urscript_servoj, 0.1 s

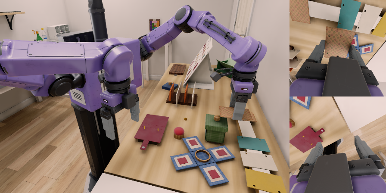R joints 152 58 47 130 -29 -99 88, 369 -210 978, 0 0 -100, 0 -100 0, 94. L joints 127 8 37 66 -10 -87 79, 605 116 945, 0 1 -100, 39 -92 0, 71. Torso joints 658. Base. Camera 707 -496 1303, -58 67 -47, 77 63 -5
servoj([2.6458, 1.0049, 0.8204, 2.2651, -0.5107, -1.7268, 1.5427]) # right
rq_move(0) # right
servoj([2.2154, 0.1407, 0.6522, 1.1524, -0.1797, -1.5157, 1.3848]) # left
rq_move(62) # left
set_torso([0.658])
set_base([0.000, 0.000, 0.0000])

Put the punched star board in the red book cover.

servoj([2.6479, 1.0055, 0.8210, 2.2658, -0.5091, -1.7279, 1.5436]) # right
servoj([2.3049, 0.1012, 0.6793, 1.3259, -0.1787, -1.4257, 1.4660]) # left
rq_move(72) # left
